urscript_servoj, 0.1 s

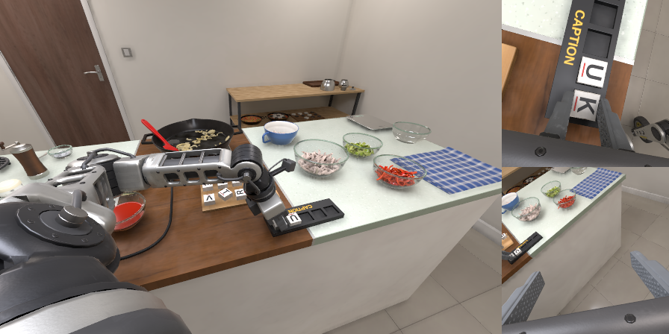R joints 1 76 70 142 -67 93 33, 277 -279 347, 75 33 -57, 38 -92 -4, 110. L joints 38 68 -45 123 -115 73 19, 421 254 31, 36 -19 -91, -48 -88 0, 31. Torso joints 437. Base. Head 43 33. Camera 105 61 430, 62 57 -54, 68 -73 0
servoj([0.0099, 1.3317, 1.2241, 2.4856, -1.1713, 1.6302, 0.5725]) # right
rq_move(0) # right
servoj([0.6581, 1.1856, -0.7837, 2.1552, -2.0127, 1.2680, 0.3396]) # left
rq_move(183) # left
set_torso([0.437])
set_base([0.000, 0.000, 0.0000])
set_head([0.7481, 0.5751])

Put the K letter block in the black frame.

servoj([0.6629, 1.1810, -0.7841, 2.1533, -2.0122, 1.2733, 0.3401]) # left
rq_move(148) # left
set_base([0.000, 0.000, 0.0003])
